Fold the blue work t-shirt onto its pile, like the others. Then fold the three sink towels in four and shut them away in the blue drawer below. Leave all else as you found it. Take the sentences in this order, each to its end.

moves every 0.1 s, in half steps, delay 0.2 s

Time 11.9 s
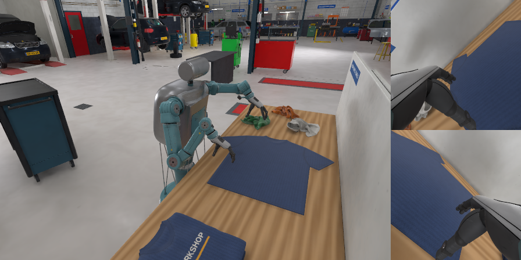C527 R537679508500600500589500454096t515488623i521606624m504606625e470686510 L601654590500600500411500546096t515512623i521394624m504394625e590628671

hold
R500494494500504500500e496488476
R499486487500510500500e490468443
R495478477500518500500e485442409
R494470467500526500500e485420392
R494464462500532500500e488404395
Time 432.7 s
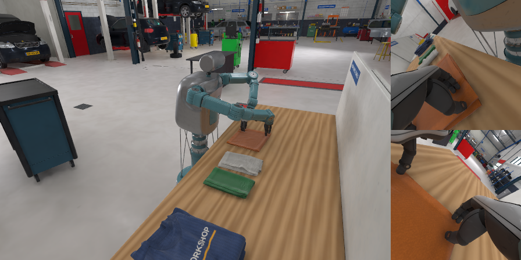C527 R635703622500600501552499585033t515523624i521571625m504570625e563637570 L595703644500600500552500585033t515477624i521430625m504430625e622620725

L501506501t501500500
Rt500500501i501501501 Lm500499501
Lm500499501
hold
Rm500502501 Li500499501
R499508499t500504500i500496500m500499501 Lt500498500i500502500m500502500
R497508497t500507500i500494500m500496501 L500506500t500495500i500505500m500505500
Rt500507499i500493499 L499506499i500506500
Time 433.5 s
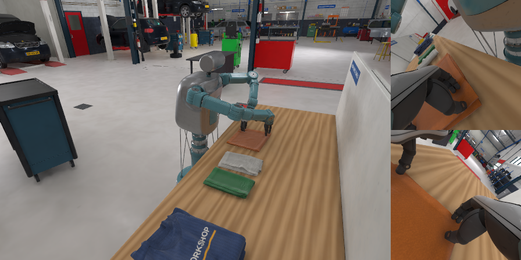C527 R635703622500600501552499585032t515523625i521570626m504570625e563637570 L595703644500600500552500585032t515477624i521430626m504430625e622620724

R496508496t500508499i500493499m500495500 L499506499m500505500
R496508496i500493500m500495500 L499506499t500496500i500506500m500505500
R496508496t500505500i500495500m500495500 L497506497t500495500i500506500m500505500
R497508494t500505500i500495500m500495500 L497506497i500506500m500505500
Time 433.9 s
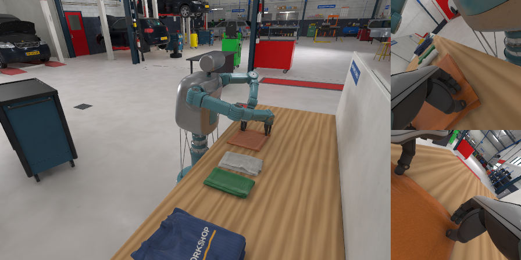C527 R635703622500600501552499585020t515529625i521563625m504565625e563637569 L595703644500600500552500585024t515474624i521435626m504435625e622620724

R496508493t500505500i500493500m500495500 L499506499t500494500i500507500m500505500
Rt500506500m500495500 L499506499t500494499i500508499m500505500
R497510494t500506500i500493500m500495500 L499506499t501493499i500508499m500505500
R496510493t500507500i500492499m500495500 L499506496t501493499i500508499m500505500
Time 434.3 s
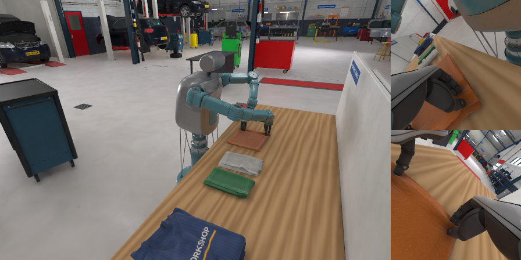C527 R634703621500600501552499585010t515533625i521557626m504559625e562637568 L594703643500600500552500585016t514471625i521440626m504440625e622620723

R496510493t500508499m500495500 Li500507500m500505500
R496510493i500497499m500494500 L499506499t501494500i500507499m500505500
R496510493t500504498m500494499 L499506499t501494500i500507498m500505500
R494510491m500493499 L497506497t501494500m500506500
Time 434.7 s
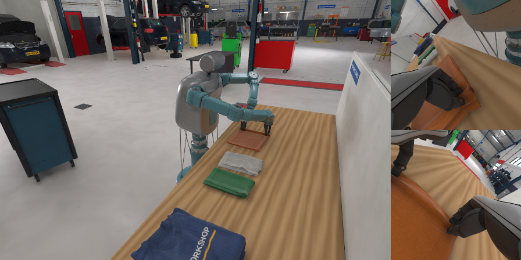C527 R634703620500600501552499585005t515535626i522554627m505556626e562637568 L594703642500600500552500585006t515467625i522447626m504445626e622620722

Rt501515496i499490497m500496498 Lt501498499m500506499
Rt503530489i498482492m500493495 Li499501500m500507499
Rt505543480i497474487m500489493 Lt502481494i498510496m500506497
Rt506545477i496471485m501487492 Lt504466487i497519491m501509494
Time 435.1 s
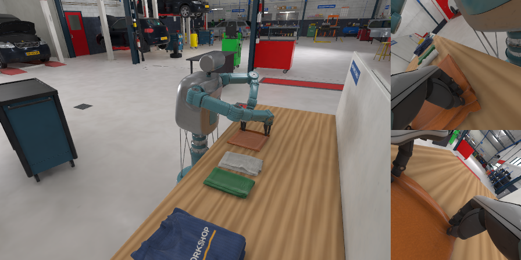C527 R633703620500600501552499585003t515534626i521552626m504553626e562637567 L594703641500600500552500585004t514468625i522449626m504449626e622620721

Lt506456479i497526486m501512492
R500508497 Li497525486m501512492
hold
Li497526486m500513492
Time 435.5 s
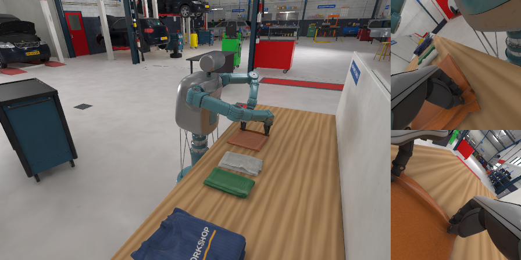C527 R633703620500600501552499585001t516536626i522552626m509553625e562636567 L594703641500600500552499585000t514465625i521450626m505449626e622620721

hold
R497502497 L499500499
R494492494500500500500 L497490497501500499500t506459478
R493476490503500497500 L496476493506500497500
R492460486504500496500 L490460487507500496500
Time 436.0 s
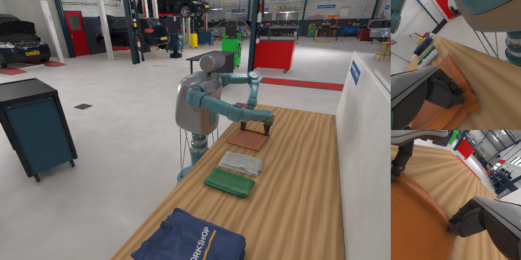C527 R633702619500600501552499585001t516536626i522552626m509553625e561636566 L594702641501600501552499585000t514464625i521450626m504449626e622619721

R489452480506500497500 L488454481509500494500
R485454476507500496500 L486454477509500494500
R482456473507500496500 L485456473509500494500e498456455
R481458469507500496500 L479458470511500495500
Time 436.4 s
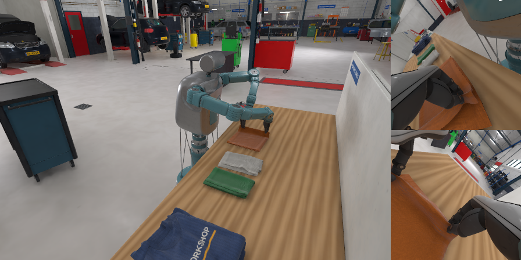C527 R631693615503600505552494585001t516536626i522552626m509553625e557632558 L591693638504600507552492585000t514464625i521450626m504449626e623612716

R478462466507500496500e470484460 L477460467511500495500
R478468463507498496500e465486461 L477466464510500493500
R477472461509498497500 L478472463510500493500
R475476460509500497500 L477474461511498495500
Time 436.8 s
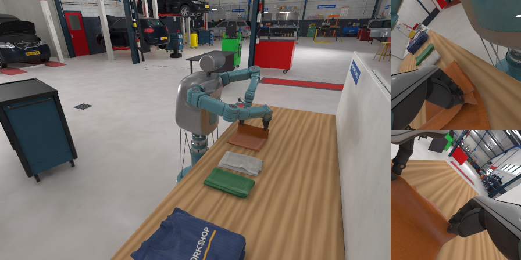C527 R626685608507599509552488585001t516536626i522552626m509553625e551629550 L587685632509599514552483584000t514464625i521450626m504449626e621603704

R475480460507500496500 L475478460510498496500
R475482463507500496500 L475482463509500494500
R479488467506500497500 L479488467507502493500
R483494474504500499500 L483492474504500496500
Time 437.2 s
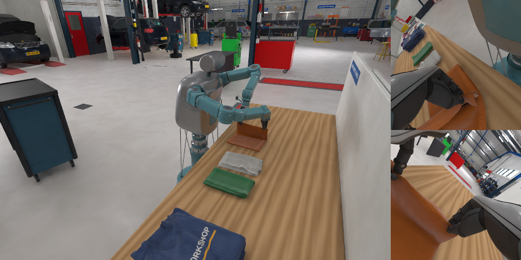C527 R621680600510598515551482584001t516537626i522552626m509553625e542629542 L582680624513597522550475583000t514464625i521450625m504449625e618599692

R490496484504500499500 L490496484504500499500
R496498493 L496498493
L499500499500500500500
hold
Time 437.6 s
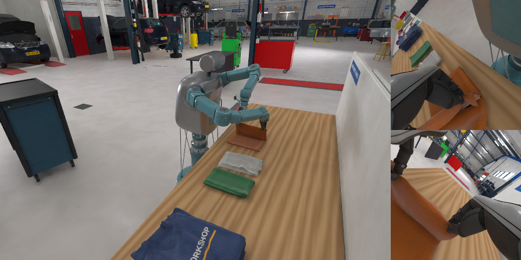C527 R619679597511598518551479583001t516537626i522552626m509553625e538630539 L580679620515596525550471582000t514464625i521450625m504449625e616598686

hold
R507502510499500501500 L507502510499500501500
R514506520496500501500 L514506520496500501500
R522510534494500503500e534492523 L522512534493500504500
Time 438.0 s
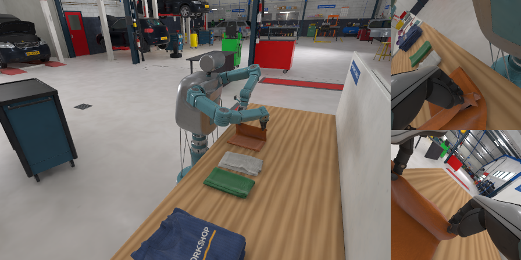C527 R619679597510598517551480583001t516537626i522552626m509553625e539630540 L580679620515596524550472582000t514464625i521450625m504449625e616598687

R526514541494498503500e540492530 L526518541491500506500e517512558
R529518544494500503500 L528522543491500506500e516516560
R528522543493500504500 L526524541491500506500e514522561
R526524541493500504500 L526526541490500507500e512528561
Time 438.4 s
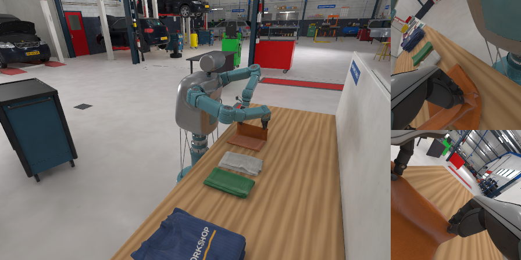C527 R624682605508599513551485584001t516536626i522552626m509553625e547629546 L585682628511598518551478583000t514464625i521450625m504449625e620601698

R526526541493500504500 L526528539490500507500
R526530541493500504500 L525532537490500507500
R525534540493500504500 L522536537491500506500
R521538536491500503500 L522540534489500505500
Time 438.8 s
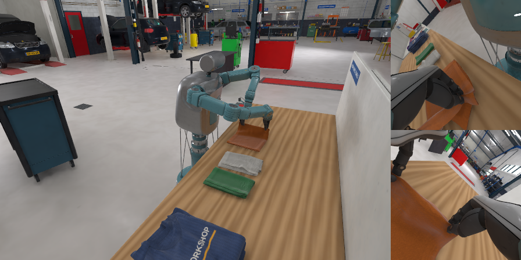C527 R630688614504600508552491585001t516536626i522552626m509553625e555630555 L590689636506599511552487585000t514464625i521450626m504449625e622607712

R516540529491500503500 L519542529489500505500
R511542520494500503500 L514542523491500506500
R507540510494500503500 L508538517493500504500
R504532504494500503500 L504532510494500503500
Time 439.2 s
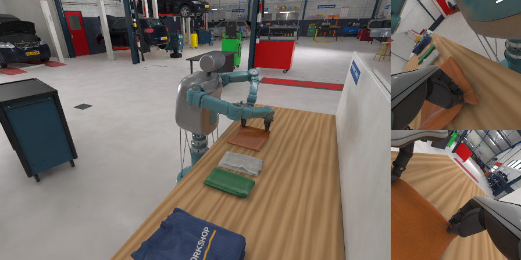C527 R633696620502600503552497585001t516536626i522552626m509553625e561634564 L594697642502600504552496585000t514464625i521450626m504449625e622616722

R501524501 L503524506494500503500
R500514500 L503514503
hold
R500500500 L500500500
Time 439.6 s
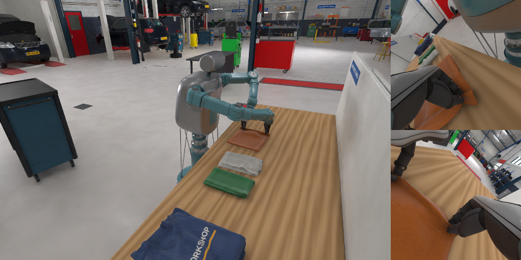C527 R634702620500600500552500586001t516536626i522552626m509553625e562636567 L595702644500600500552500585000t514464625i521450626m504449625e622621725

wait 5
L497500500
hold
L500500500
hold
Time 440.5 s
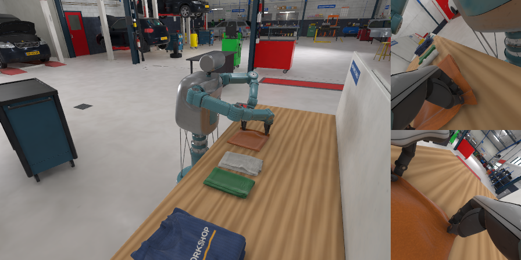C527 R634702620500600500552500586001t516536626i522552626m509553625e562636567 L595702644500600500552500585000t514464625i521450626m504449625e622621725

hold
Lt506460479
Lt504470487i498516492m500506496
Lt502496497i500492500m500489499
Lt501517500i500477501m500481500
Lt501522500i499473499m501476500
Lt501523500i499476499m500481500
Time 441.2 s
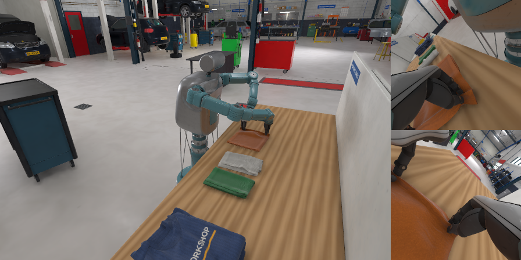C527 R634702620500600500552500585001t516536626i522552626m509553625e562636567 L595702644500600500552500585008t515464624i522443626m504440625e622621725

Lt500510500i500489499m500490500
Li500498500
hold
Lt500499500
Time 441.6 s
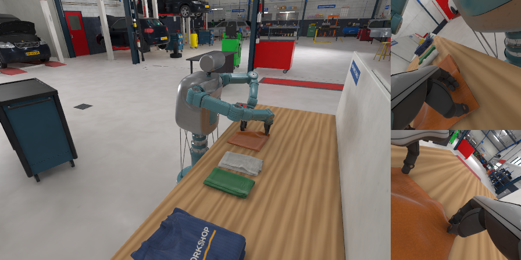C527 R634702620500600500552500585001t516536626i522552626m509553625e562636567 L595702644500600500552500585048t515485625i521422625m504422625e622621725

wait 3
L500502500
L500508500
L500512500
L500514500
L500512500501500501500
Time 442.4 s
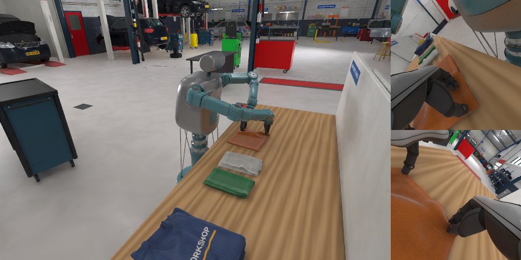C527 R634702620500600500552500586001t516536626i522552626m509553625e562636567 L595703644500600500552500585046t515484624i521423625m504422625e622621725

Lm500500501
hold
L501508501m500499501
Lt499499500
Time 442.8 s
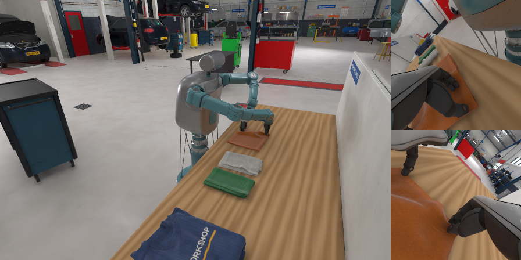C527 R634702620500600500552500585001t516536626i522552626m509553625e562636567 L595704643500600499552501585046t515485624i521423625m504424625e622622724

Lt499498500i500499500
hold
Lm499498502
Li500498501
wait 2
Lt500498500i500501500m500499501
L500508500t500495500i500506500m500505501
Li500507499m500505500
L499508499t500495500m500505500
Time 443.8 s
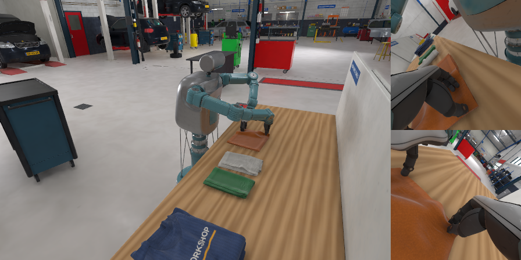C527 R634702620500600500552500586001t516536626i522552626m509553625e562636567 L595704643499600499552501585045t515483625i521423626m504424625e622622724

R501500501499500501500 L499508499t500495500i500507500m500505500
L499508499t500495500m500505500
L499508499t500495500
Lt500495500i500507500m500504501
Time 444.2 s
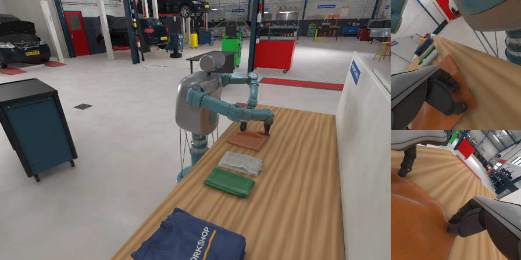C527 R634702620500600500552500585001t516536626i522552626m509553625e562636568 L594704642500600499552501585033t515478625i521431626m504429625e622622723

L497510500t500494500i500507500m500504501
L497510500t500494500i500507500m500504501
L497510500t500494499i500508499m500505500
L497508500t500494499i500508499m500505500
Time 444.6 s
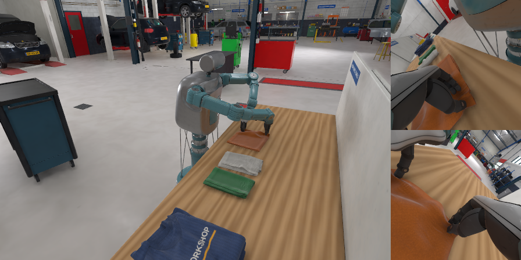C527 R634702620500600499552501585001t516536626i522552626m509553625e562636568 L594704641500600499552501585023t515473625i521437626m504434625e622622723

Lt500494499i500508499m500505500
L499508499i500506500m500504501
L499510499t501495500i500507499m500504500
L499510499t501499500i500507499m500504500
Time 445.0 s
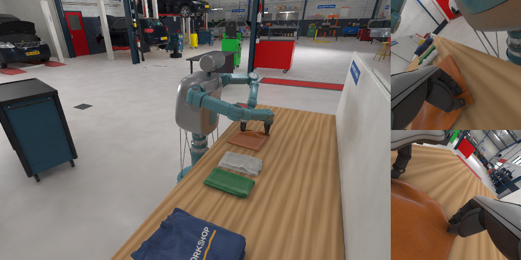C527 R634702620500600499552501585001t516536626i522552626m509553625e562636568 L593704641500600499552501585012t515469624i521443626m504440625e622622722

L497508500i500507498m500505500
L497508500i500502499
L497510500m500504500
Lt501494499i500501500m499500500
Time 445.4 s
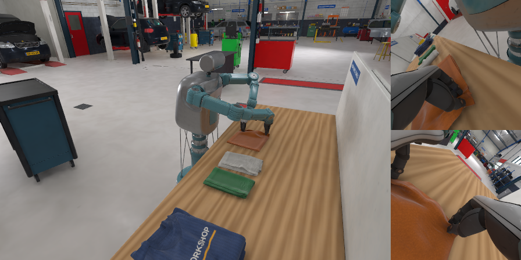C527 R634702620500600499552501585001t516536626i522552626m509553625e562636568 L593704640500600500552501585011t515472625i521448626m505444625e622622721

Lt502479494i499511496m500504498
Lt504465487i498520491m500508496
L500508500t506458480i497526486m501512494
hold
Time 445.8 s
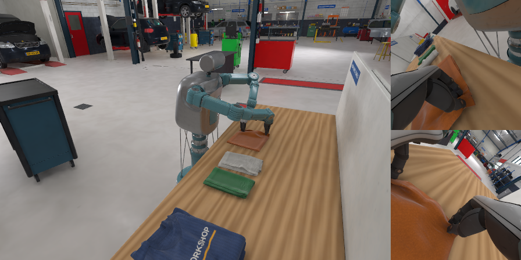C527 R634702620500600499552501585001t516536626i522552626m509553625e562636568 L593704640500600500552500585007t514469625i522449626m504446624e622622720

Lt507463481
Lt507463481i497525486m500510495
Lt507462481m500511495
Li497526486
hold
Lt507461481
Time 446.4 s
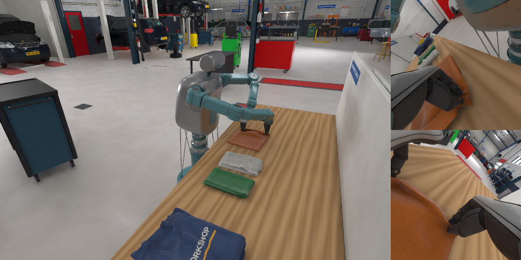C527 R634702620500600499552501585001t516536626i522552626m509553625e562636568 L593704640500600500552500585001t513466624i521451625m505448624e622622720

R500496497501500499500 L499502501501500499500m499511494
R499488496504500499500e497488489 L499492501503500497500
R496476493506500497500e496484482 L496478499506500497500t507460480i496526485
R495468489506500497500 L494464494507502496500m502512494
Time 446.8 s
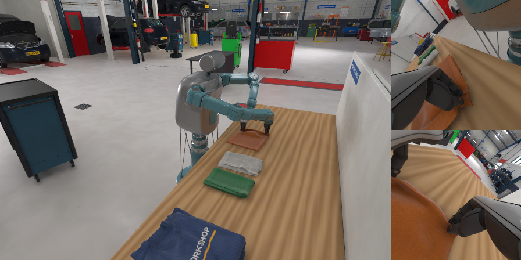C527 R634701620500600500552500585001t516536626i522552626m509553625e562635567 L593703640500600500552499585000t513466624i521452625m504449624e622621720

R490464487506500497500 L492458489507502496500
R488466481506500497500 L490458484507500496500t508461480
R488468479506500497500 L489462480506500497500t508460480m503512494
R488472479506500497500 L488466479506500497500
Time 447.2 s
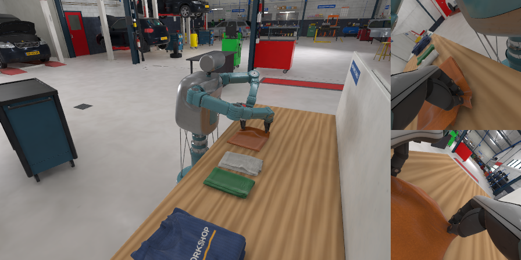C527 R632694618503600504552495585001t516536626i522552626m509553625e559632561 L591696638503600505553494585000t512465624i522453625m502450624e623615716

R489480483 L488474481
R490486487501500499500 L489482486501500499500
R494492491501500499500 L494490491501500499500m501513493
hold
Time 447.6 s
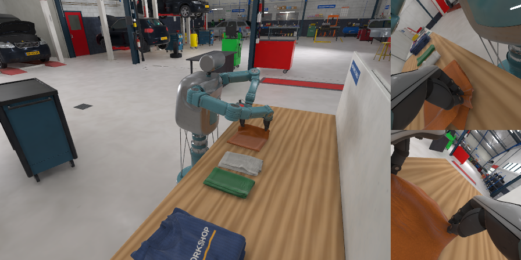C527 R630689614504600507552492585001t516536626i522552626m509553625e555630555 L589690634505600509552490585000t513464624i522452625m504449625e623611711

R499500499
L500500500
hold
hold
hold
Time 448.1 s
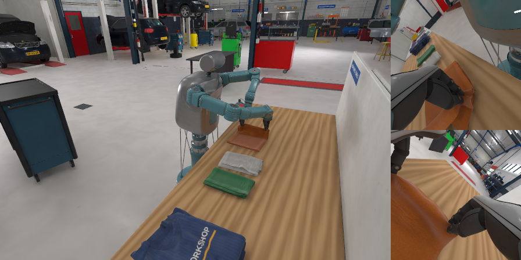C527 R629688613505600508552491585001t516536626i522552626m509553625e555630555 L588689634506599509552489585000t513464624i522452625m505449625e623610711

R496492493503500500500 L497492494501500499500e497486486
R490484484 L492482486506500497500
R485476473503500497500 L485474476507500496500
R479472467504500496500 L481472471509498494500
R475472463507500496500 L478474466510498493500
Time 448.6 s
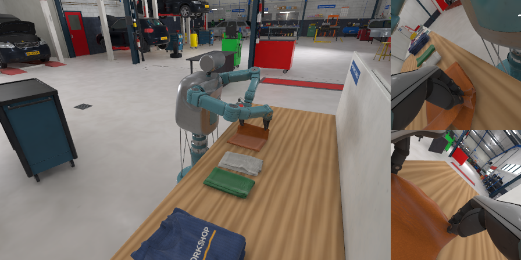C527 R627685610506599509552489585001t516536626i522552626m509553625e552629551 L587685631507599512552486584000t513464624i522452625m505449625e622606706

R475476460507500496500e462494464 L475478463511500495500
R475482457507500496500e461496465 L475482460511500495500
R474484456507500496500 L475486460510500493500
R471492456509500497500 L472492460511500492500
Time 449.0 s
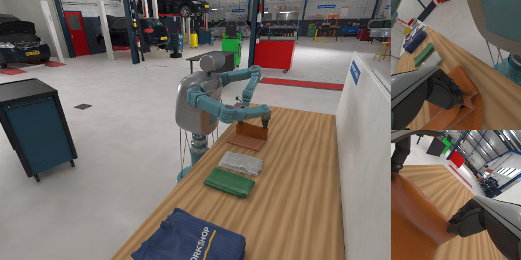C527 R622680602509599514552483584001t516537626i522552626m509553625e544628543 L582680624512597520551477583000t513464624i522452625m505449625e619601693

R471498456510500496500 L472500460511500492500
R472508457509500494500 L472510460510500493500
R474516456507500496500 L474520461510500493500
R474524459507498496500 L475528463511500495500
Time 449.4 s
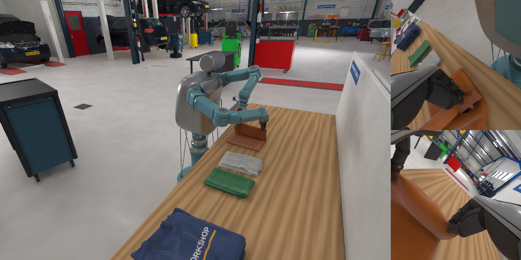C527 R616679593513597520551477583001t516537626i522552626m509553625e534631537 L577680615517594528549467581000t513464624i522452625m505449625e614600679

R474528459507498496500 L477532464511500495500e474538442
R477530461506500497500 L479532467510500493500e478548452
R481532466506500497500 L482532470507500493500e480550459
R482536470506500497500 L483536474506500494500e481550466
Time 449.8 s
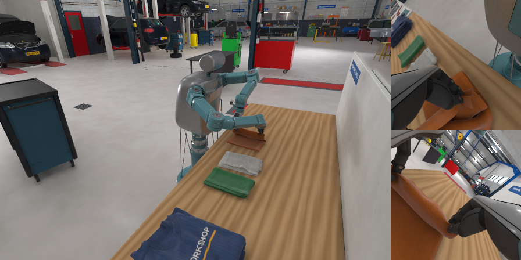C527 R611685584515596525550471582001t516537626i522552626m509553625e526637534 L572686608521591536547458578000t513464624i522452625m505449625e608607667

R481540471504500499500 L483538477507500496500e479554467
R483538474504500499500 L486538477507500496500e479554473
R488536479503500497500 L488536481504500496500e481550477
R490530484503500497500 L490528487503500497500e485540484
